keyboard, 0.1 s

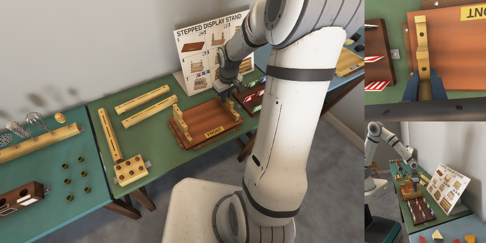R 192 594 514, 14 99 2, -88 13 -46, 16. Camera 674, 0 83 55, 100 0 0

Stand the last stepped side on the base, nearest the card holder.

> d2 f1 w1 j1 x16
